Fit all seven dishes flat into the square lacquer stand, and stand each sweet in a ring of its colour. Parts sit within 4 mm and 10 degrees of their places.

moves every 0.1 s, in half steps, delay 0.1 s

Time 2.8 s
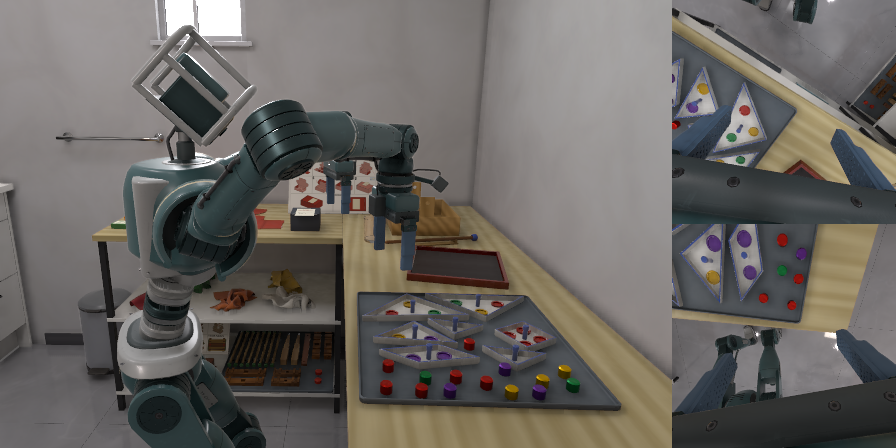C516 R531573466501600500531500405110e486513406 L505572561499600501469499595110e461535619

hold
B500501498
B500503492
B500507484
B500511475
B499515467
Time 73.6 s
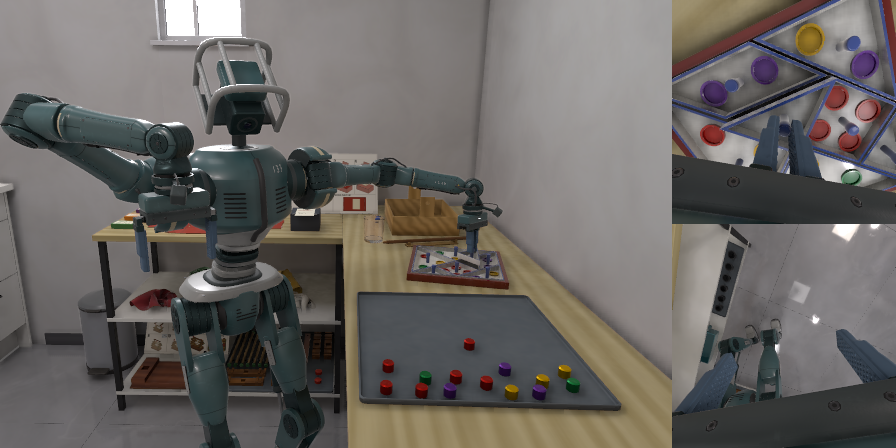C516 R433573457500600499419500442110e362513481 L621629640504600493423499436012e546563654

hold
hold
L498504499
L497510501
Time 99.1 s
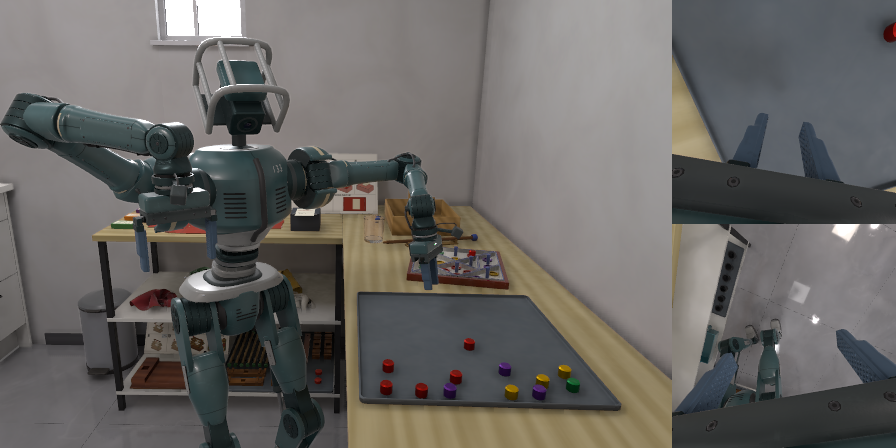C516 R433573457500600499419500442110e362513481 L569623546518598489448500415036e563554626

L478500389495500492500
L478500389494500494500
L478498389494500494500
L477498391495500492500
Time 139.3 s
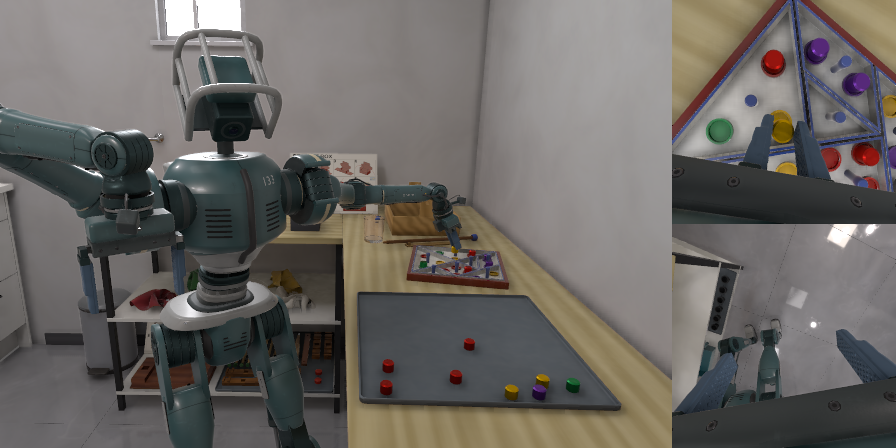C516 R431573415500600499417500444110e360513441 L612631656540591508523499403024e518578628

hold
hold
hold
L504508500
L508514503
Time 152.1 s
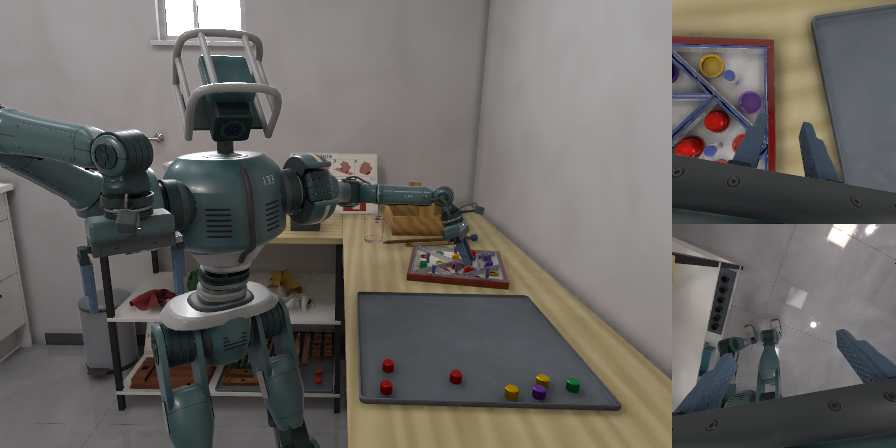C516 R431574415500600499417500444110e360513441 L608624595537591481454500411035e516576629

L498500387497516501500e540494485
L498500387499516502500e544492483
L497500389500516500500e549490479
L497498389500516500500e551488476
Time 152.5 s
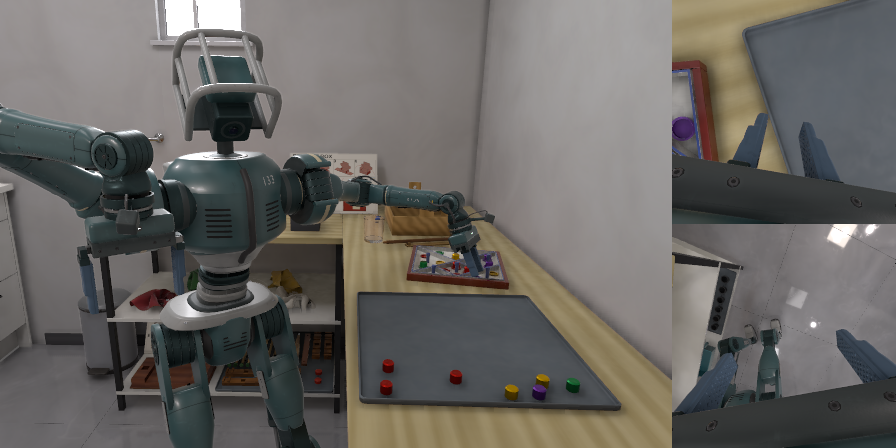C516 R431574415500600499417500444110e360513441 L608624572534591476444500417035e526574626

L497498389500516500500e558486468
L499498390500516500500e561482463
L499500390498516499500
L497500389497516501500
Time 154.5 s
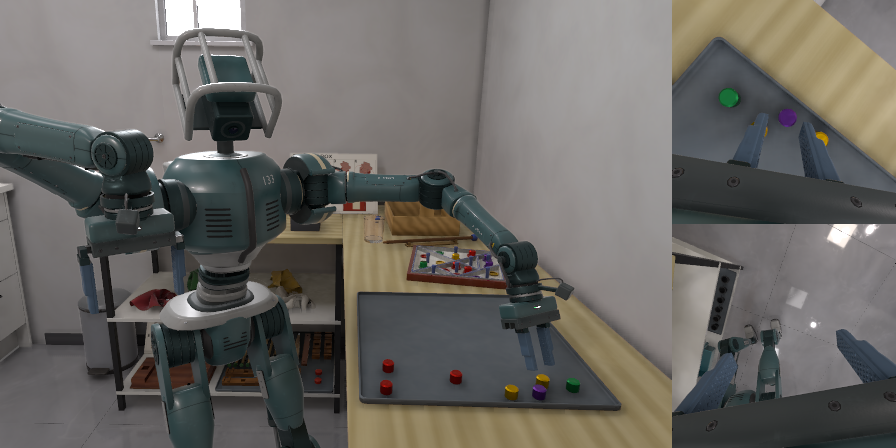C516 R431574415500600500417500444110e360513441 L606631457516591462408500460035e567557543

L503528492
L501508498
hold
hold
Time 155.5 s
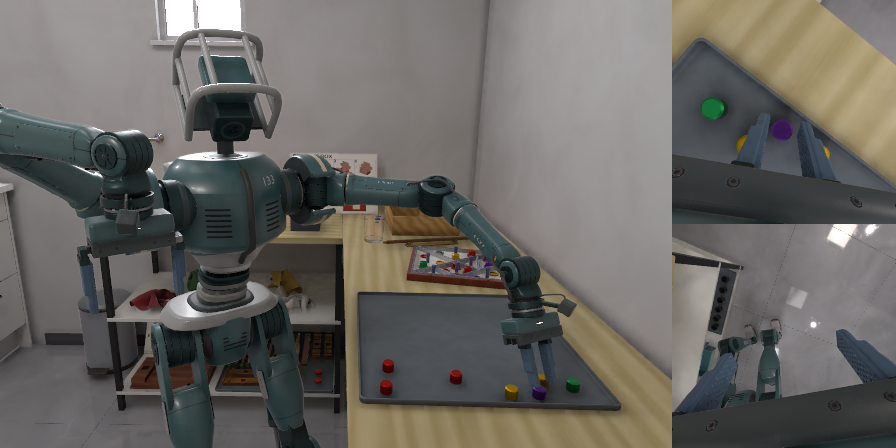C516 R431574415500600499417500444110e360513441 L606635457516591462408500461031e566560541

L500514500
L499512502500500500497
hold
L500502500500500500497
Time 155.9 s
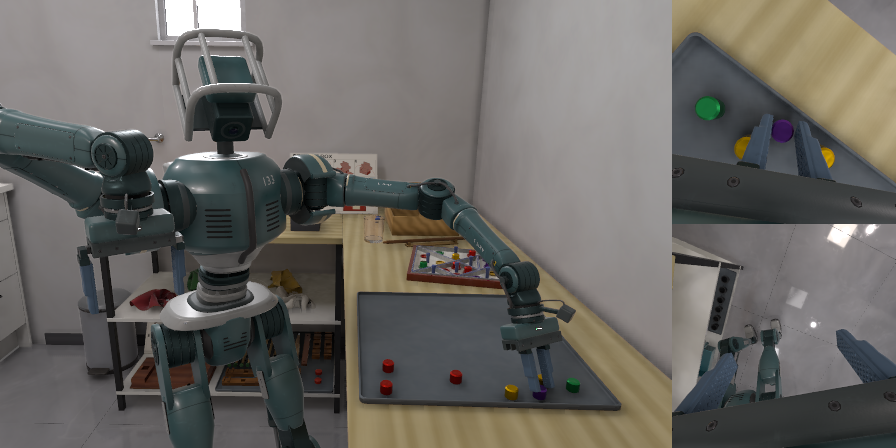C516 R431574415500600499417500444110e360513441 L606637457516591462408500461025e566561541

hold
hold
hold
L501476503
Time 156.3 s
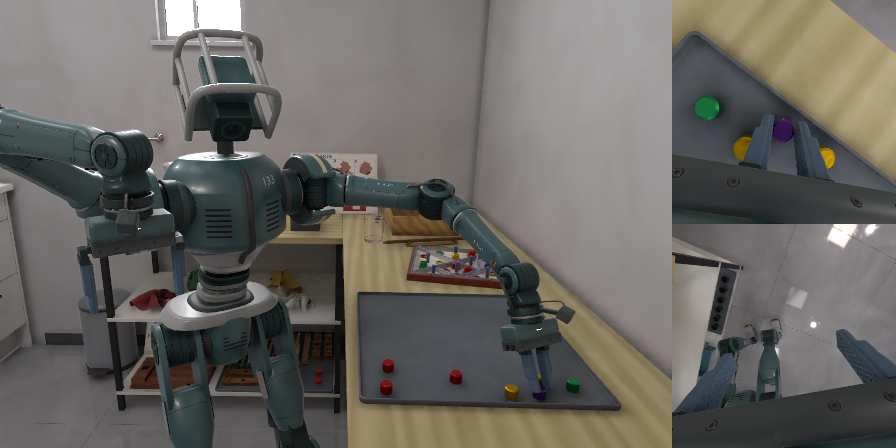C516 R431574415500600499417500444110e360513441 L606637457516591462408500461024e566561541

L500448507
L502426530500498500500
L504424557500498500500
L507440585500498500500
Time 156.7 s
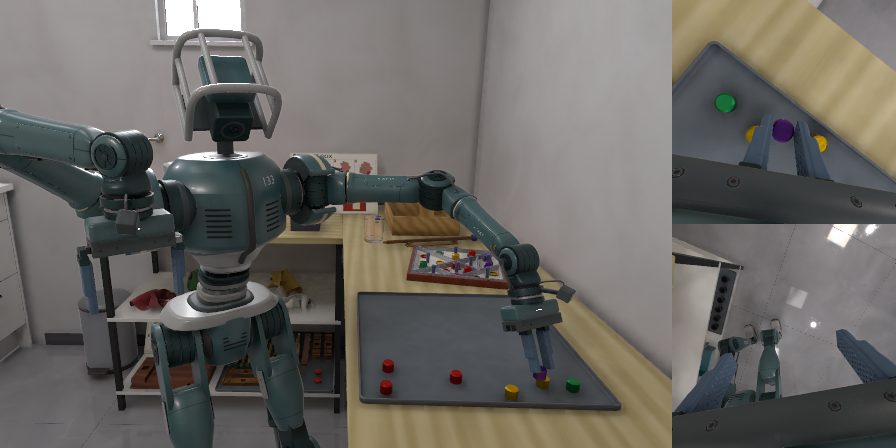C516 R431574415500600500417500444110e360513441 L606624463517591462408500460024e568554550

L508466602500496500500
L509486612
L509496612500496500500
L510500614
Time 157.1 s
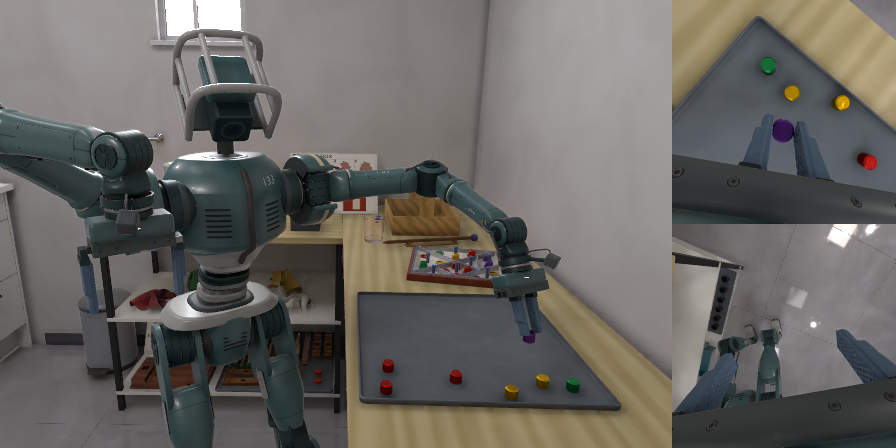C516 R431574415500600500417500444110e360513441 L608619486518591462410500457024e566553573

L509500612499496502500
L508500614
L508500614502496501500
L510500614
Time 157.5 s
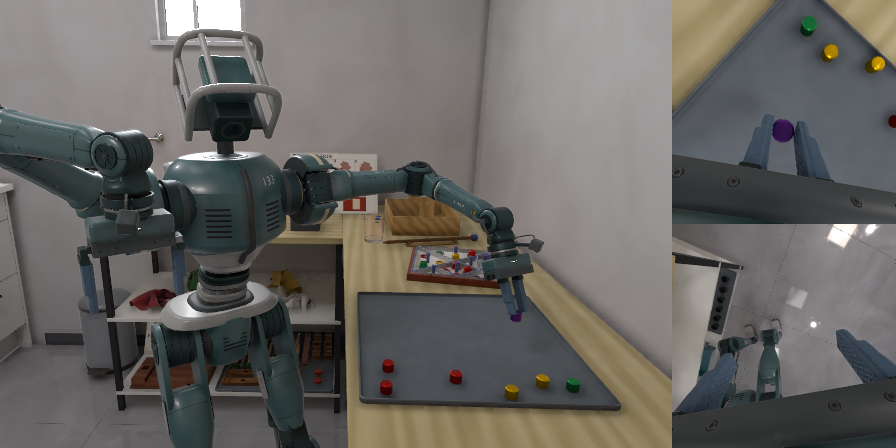C516 R431573415500600500417500444110e360513441 L610619513519591462411500455024e559558594

L510500614500496500500
L509502612500496500500
L508502614500496500500e448530562
L509500612500496500500e447532556
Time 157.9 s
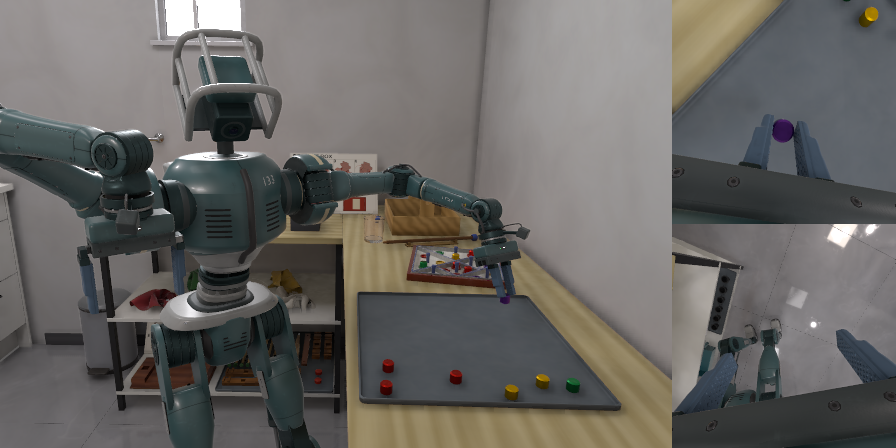C516 R431573415500600500417500444110e360513441 L612619535520591462412500453024e549563609

L510500614500496500500e451528547
L509502615502496501500e453522541
L509502615e453520536
L510500614500496500500e460516529
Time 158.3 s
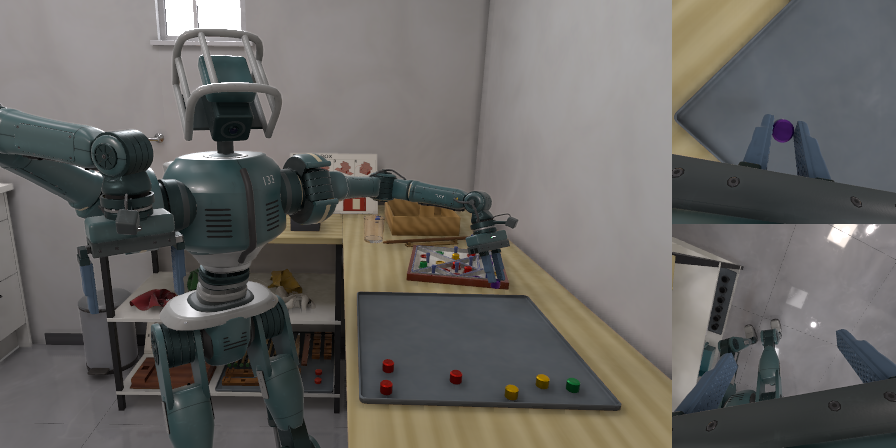C516 R431574415500600500417500444110e360513441 L614619559520591463413499451024e538569618

L510500614500496500500e463516524
L510500614502496501500
L510502614502496501500
L509502615501496498500
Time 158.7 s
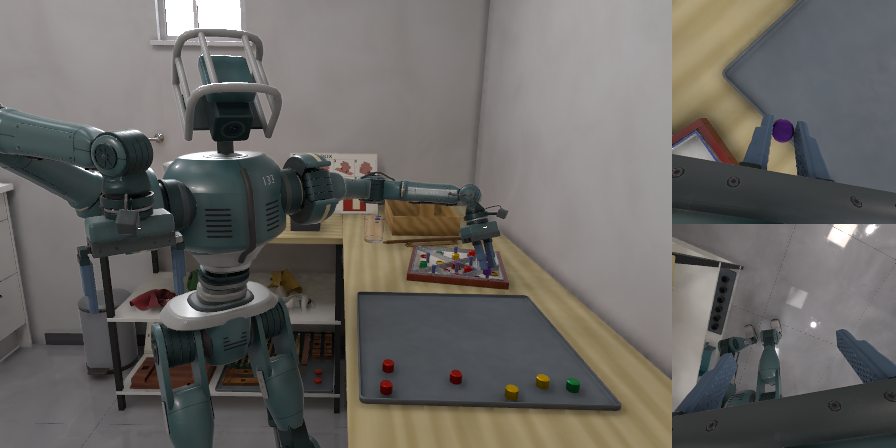C516 R431574415500600500417500444110e360513441 L616619583521591463414499448024e532571623

L508508614501496498500e486510507
L508524610502496501500e496512500
L509540598502496501500
L506548565
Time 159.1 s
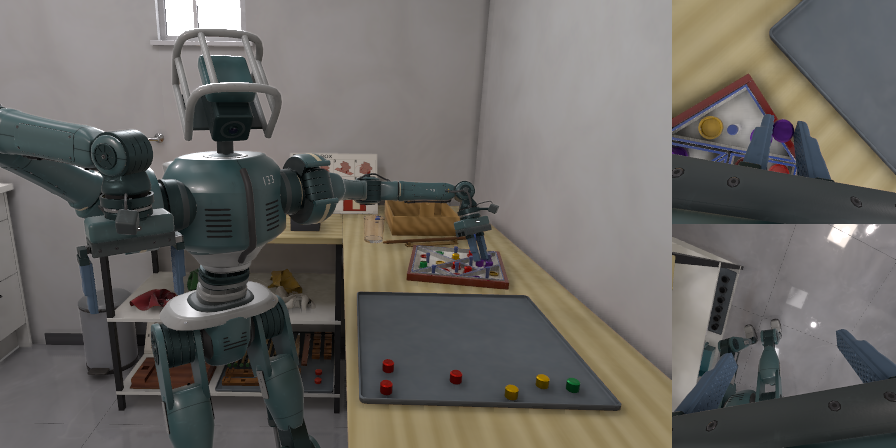C516 R431574415500600500417500444110e360513441 L617624606522591464416499446024e530573623

L503546533
L502530511
hold
hold
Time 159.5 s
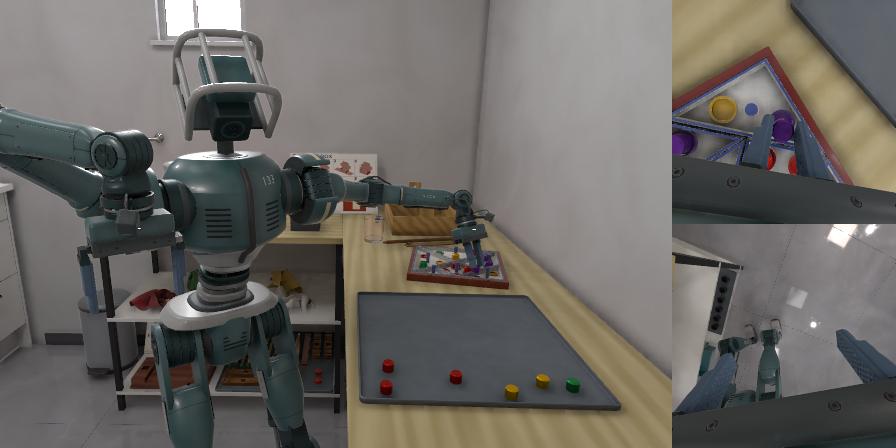C516 R431573415500600499417500444110e360513441 L618631610522591464416499446024e531574622

hold
L500500500
L500502500
L502508497
L504512493
L504514493
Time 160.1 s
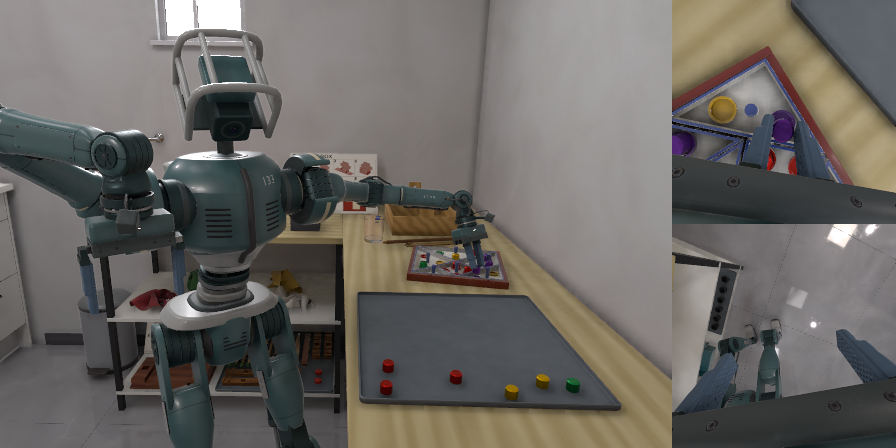C516 R431573415500600499417500444110e360513441 L618632610522591464416499446024e532574622

L503512495
L501510498
L500510500
L500510500
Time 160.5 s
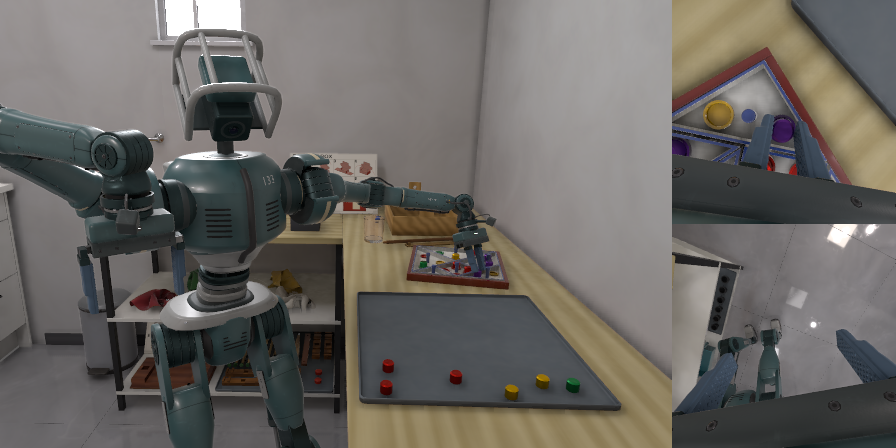C516 R431574415500600499417500444110e360513441 L619634609522591464416499446024e532575621

L500508500
hold
hold
hold
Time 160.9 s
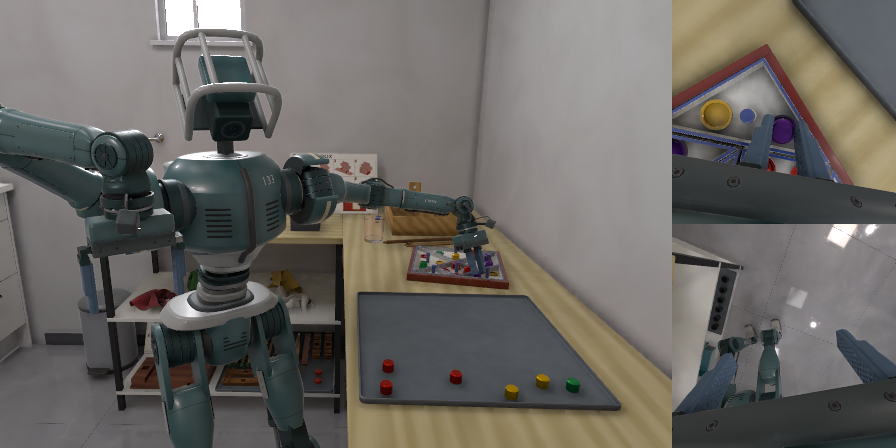C516 R431573415500600499417500444110e360513441 L619635609522591464416499446024e532575621

L500500500500498500505
hold
L500500500500500500500
hold
L499488497
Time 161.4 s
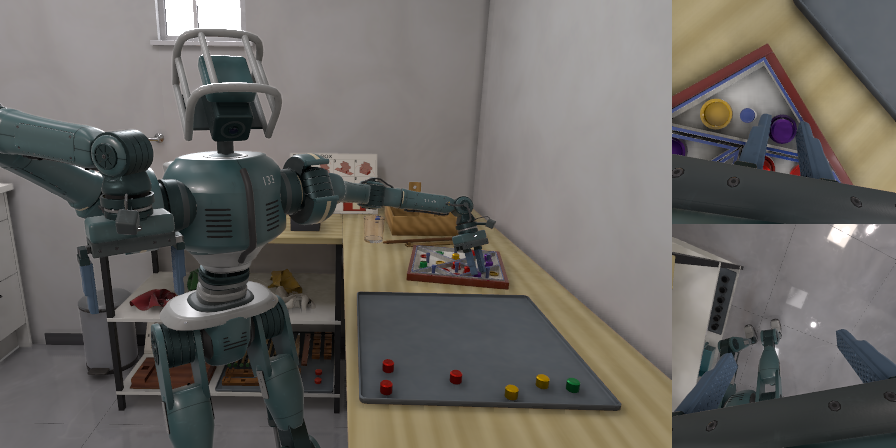C516 R431574415500600499417500444110e360513441 L619636609523591464416499445029e532575621

L500464493e492496505
L498448470500496500500
L498446437500490500500
L497458408500484500500
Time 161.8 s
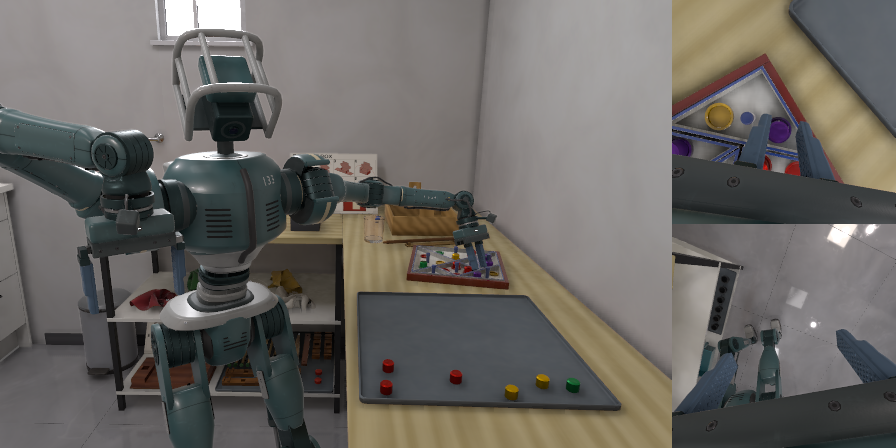C516 R431573416500600499417500444110e360513441 L618626602524591465418499443029e530573623

L495476392498482499500e498494503
L494490387498482499507e507496497
L494496387497482501500e517490492
L494498387499482502500e529484485
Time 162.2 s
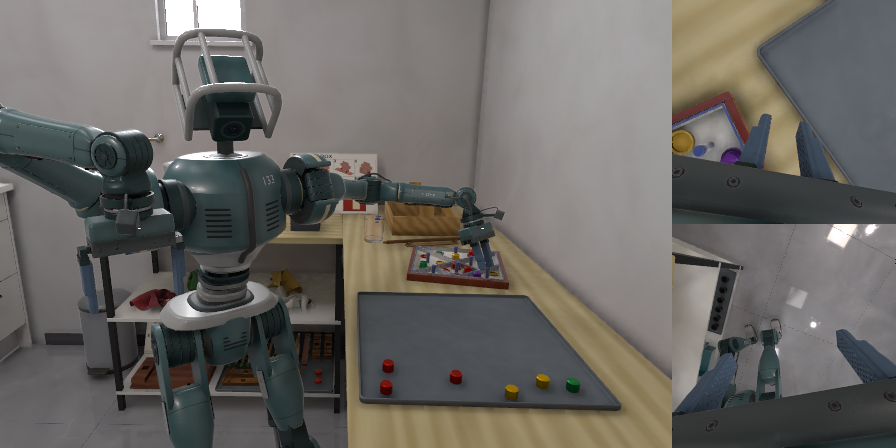C516 R431573415500600499417500444110e360513441 L618623582528591468425500433035e531571623

L496500388499484502500e535484479
L496500388498484499500e542486472
L495500390500482500500
L494498387500482500500
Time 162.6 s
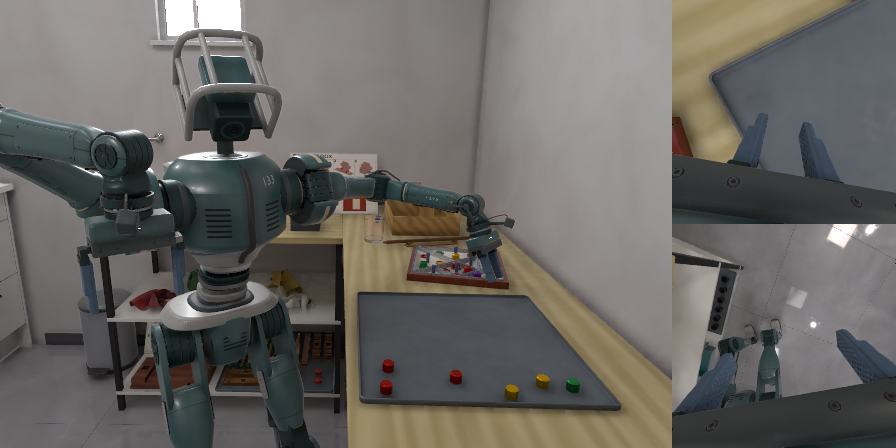C516 R431573415500600499417500444110e360513441 L617623559532591472434500425036e540567617

L494500387499482502500
L495500390497482501500
L495500390500482500500
L495500390500482500500
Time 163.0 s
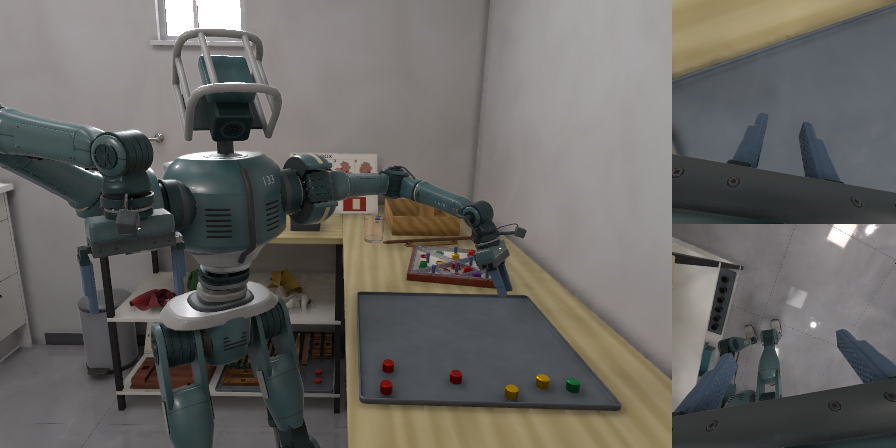C516 R431573416500600499417500444110e360513441 L615623532535591478446500416036e553561605

L495500390500482500500
L496500391500480500500
L495498390500482500500e543472395
L495500390500482500500
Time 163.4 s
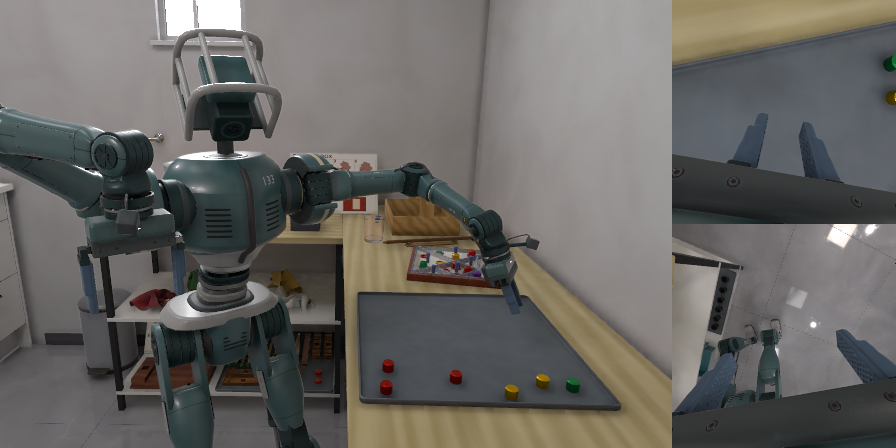C516 R431573415500600499417500444110e360513441 L615623511538591483457501410036e563556584

L496498391498482499500
L494502391499482502500
L495502390500482500500
L495514392500484500500
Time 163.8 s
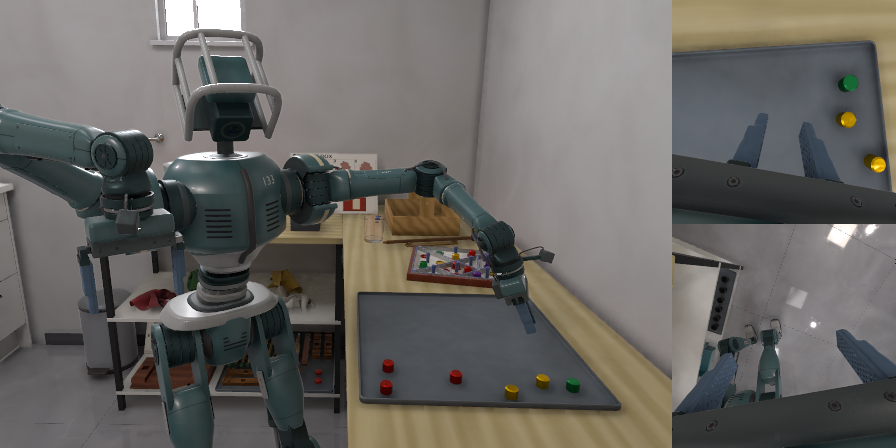C516 R431573416500600499417500444110e360513441 L614623485540591488471501404036e568553560

L495530397500484500500
L497542420498488499500
L498548451498492499500
L500538481e492516469
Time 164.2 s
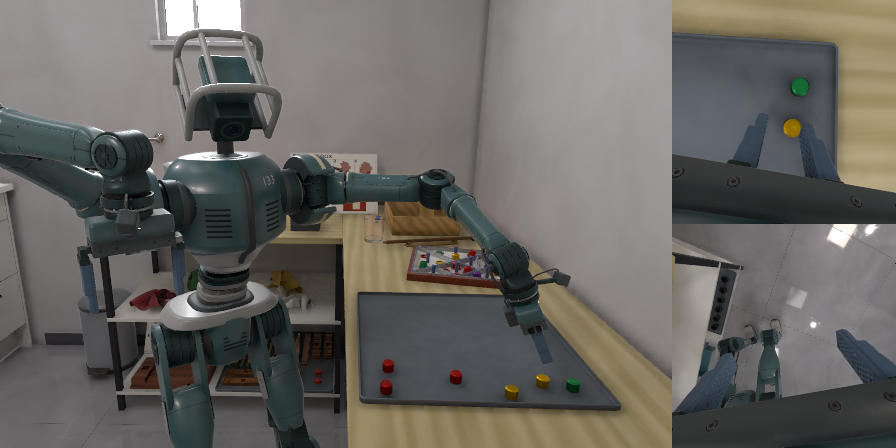C516 R431574415500600499417500444110e360513441 L613631468541591492480500402036e566557539

L500518496e497502486
hold
hold
hold
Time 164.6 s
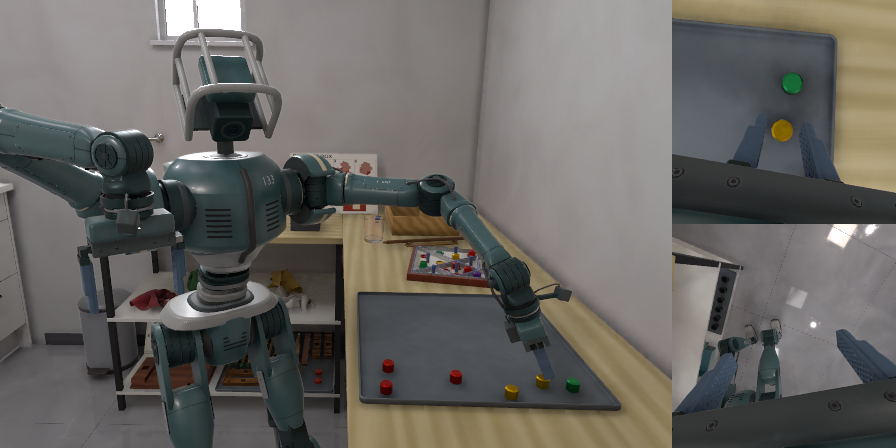C516 R431573415500600499417500444110e360513441 L613633467541591492480500402036e565558538

L500504500500500500497
L498510499
L498516499500500500496
L500516500
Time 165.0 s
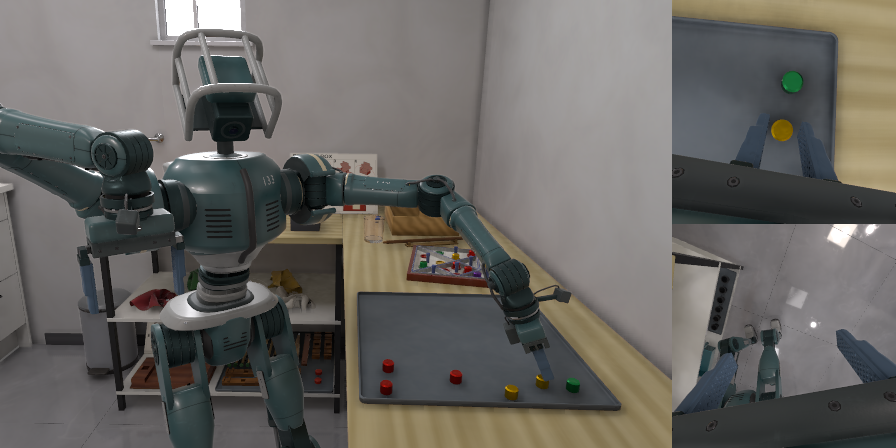C516 R431574415500600499417500444110e360513441 L612636467541591492481500402031e565559537

L500512500500500500497
L500508500
L500504500500500500497
hold
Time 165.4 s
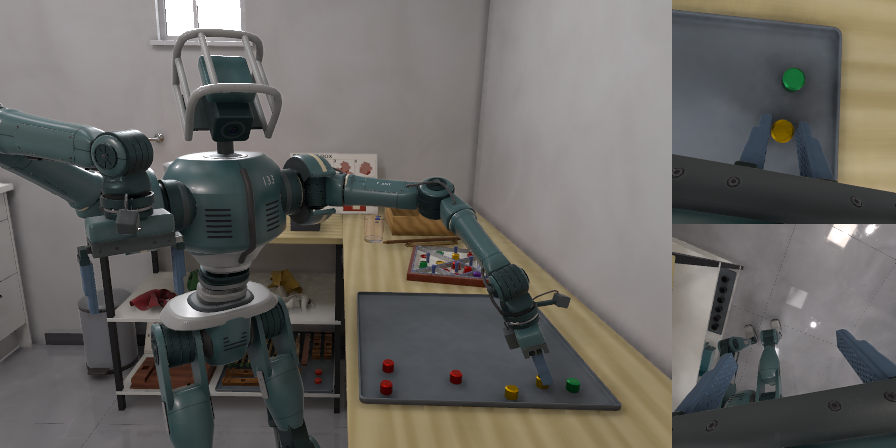C516 R431574415500600499417500444110e360513441 L612637467541591492481500402025e565560537

L500500500500500500497
hold
L500496500
L500478500
